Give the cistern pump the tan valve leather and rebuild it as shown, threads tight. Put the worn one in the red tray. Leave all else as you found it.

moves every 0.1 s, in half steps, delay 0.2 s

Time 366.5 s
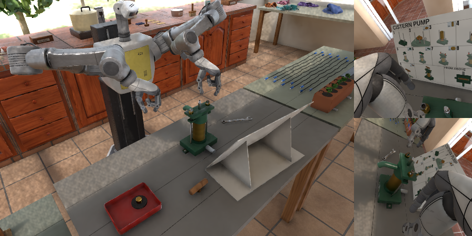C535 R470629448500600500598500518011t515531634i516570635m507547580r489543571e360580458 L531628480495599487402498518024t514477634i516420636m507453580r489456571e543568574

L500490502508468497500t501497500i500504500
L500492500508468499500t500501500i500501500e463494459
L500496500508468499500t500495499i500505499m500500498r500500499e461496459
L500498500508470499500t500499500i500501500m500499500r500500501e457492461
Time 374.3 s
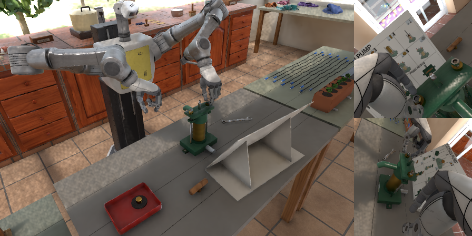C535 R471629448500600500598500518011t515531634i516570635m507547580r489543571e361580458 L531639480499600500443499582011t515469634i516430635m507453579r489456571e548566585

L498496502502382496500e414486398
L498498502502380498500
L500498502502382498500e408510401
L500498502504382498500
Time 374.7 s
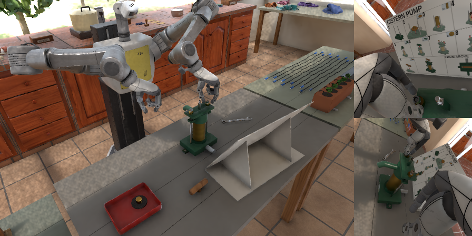C535 R471629448500600500598500518011t515531634i516570635m507547580r489543571e361580458 L531639480499600499401499512011t515469634i516430635m507453580r489456571e533560568

L498498504504382498500e411534407
L496500504504392498500e415540416
L496496502502434498500
hold
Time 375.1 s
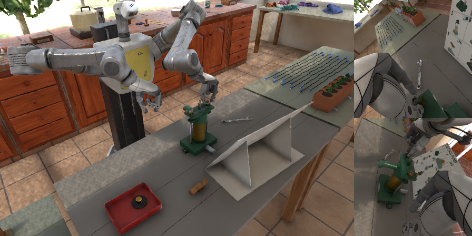C535 R471629448500600500598500518011t515531634i516570635m507547580r489543571e361580458 L531639480500600500424499435011t515469634i516430635m507453580r489456571e516564551

L500496506500496500500
hold
hold
L498500502500498500500t500499500i500501500
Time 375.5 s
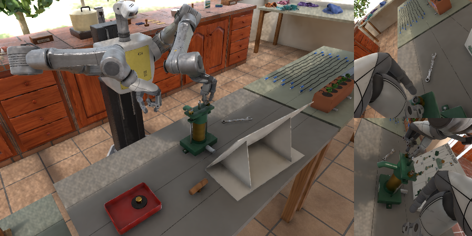C535 R471629448500600500598500518011t515531634i516570635m507547580r489543571e361580458 L531639480500600500438500421011t515469634i516430635m507453580r489456571e510566546

Lt500496500i500504500
L500500504500500500500
L500498504500504500500i500504500
L500498504500502500500t500497500i500504500
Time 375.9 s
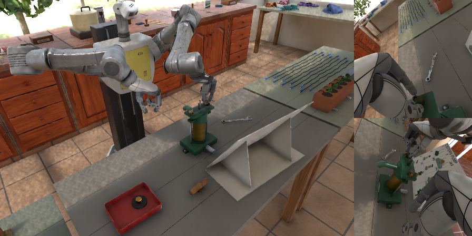C535 R471629448500600500598500518011t515531634i516570635m507547580r489543571e361580458 L531639480500600500439500421008t516467634i517432635m507453580r489456571e510567545

Li500504500
L500498502500508500500t500497500i500504500
L500498502500520500500t500501500i500501500e498492504
L500498504500536500500t500496499i501506498r500500499
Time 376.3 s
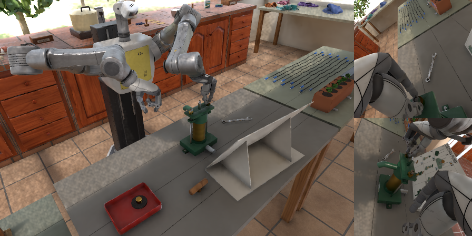C535 R471629448500600500598500518011t515531634i516570635m507547580r489543571e361580458 L531639480500600500438500422003t516464634i517436636m507453580r489456571e510566545

L500498504500550500500t501491497i502512496m500500497r500500497
L500498504498574500500t501487496i502514495
L500498504498596500500t501487496m500500496r500500497e539460561
L500496504498606500500t501487496i502513495m500500497r500500497
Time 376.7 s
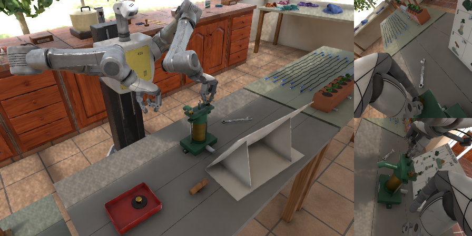C535 R471629448500600500598500518011t515531634i516570635m507547580r489543571e361580458 L531639480500600501418501443001t516463634i517438635m507453578r489456569e511562549

L500496504498608500500t501487496m500500497r500500497
L500498504498608502500t501487496m500500497r500500497e575488583
L500498504498610502500t501487496m500500497r500499497
L498496504498610502500t501487496m500500497r500499497
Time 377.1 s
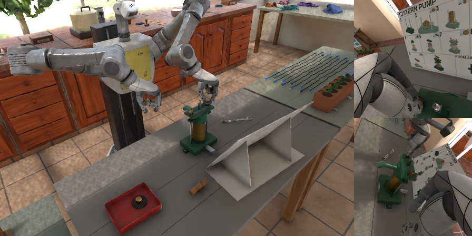C535 R471629448500600500598500518011t515531634i516570635m507547580r489543571e361580458 L531639480501600501401501515001t516463634i517438635m507453574r489456566e521555563

L500498504498610502500t501487496m500500497r500499497e582530580
L500498504498608502500t501488496m500500497
L500496506498608502500t501488496m500499497r500499498
L502496506498602504500t501488496e549538542
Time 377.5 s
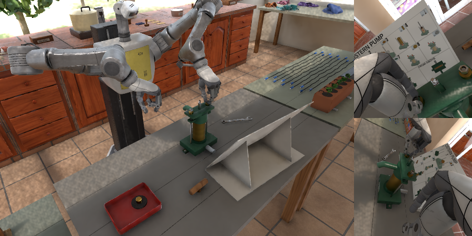C535 R471629448500600500598500518011t515531634i516570635m507547580r489543571e361580458 L530639480501600501441500581001t517462634i517438635m507453571r489455562e537557580

L502498504498594504500t500489497r500498499e550554524
L500498502498592502500t500490497e567600509
L502498502498592502500t501489497i503515495e572636492
L504498504500596504500t501488496
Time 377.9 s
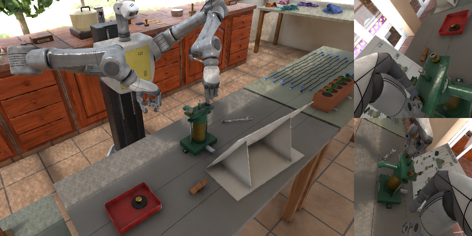C535 R471629448500600500598500518011t515531634i516570635m507547580r489543571e360580458 L530639480501600501508499600001t517462634i517437635m507452568r489453560e548565589

L504496504500602504500t501488496
L500496502502608502500t501489496
L500498502502610502500t500489496
L500498502502610502500t500490496e451544385
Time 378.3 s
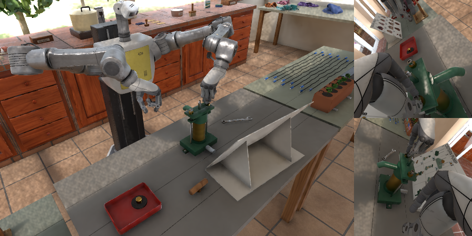C535 R471629448500600500598500518011t515531634i516570635m507547580r489543571e360580458 L531639480501600499570500571001t517461634i518437636m507452568r489453560e558588585

L500498504502610502500t500489496
L498498504502594500500t500490497e427506391
L498498504504554500500
hold
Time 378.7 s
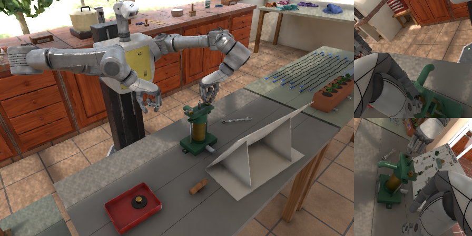C535 R471629448500600500598500518011t515531634i516570635m507547580r489543571e361580458 L531639480499600498600501501001t517461633i518437636m507452568r489453560e551598565

Lt501488497
L502498504t501488496i501514495
hold
hold
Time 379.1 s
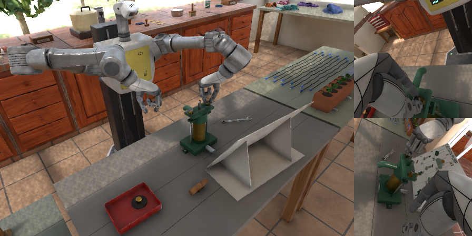C535 R471629448500600500598500518011t515531634i516570635m507547580r489543571e361580458 L531639480499600500599501486001t517462634i518438636m507452568r489453560e545598558

Lt501493498i502509497
Lt500499500i501502500
L500500504t500501500i501500500
L500500504500492500500t500501500i500499500
L500500504500454498500t500501500
L500500504500412498500t500501500i500499500e557484586
